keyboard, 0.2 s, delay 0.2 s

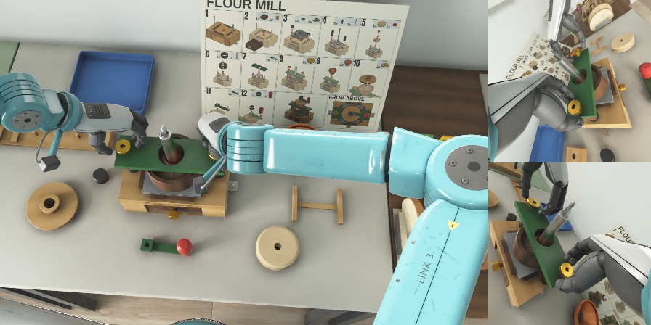R -41 747 364, 1 100 0, -44 0 90, 42, tips 15 18 124, 24 75 125, 7 75 126. L -222 746 379, -1 100 0, -90 -1 -44, 42, tips 15 -18 124, 24 -75 125, 6 -75 125. Base. Camera 918, 1 91 42, 100 -2 0

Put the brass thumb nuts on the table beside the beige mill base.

R> f1 e18 L> w1 e18
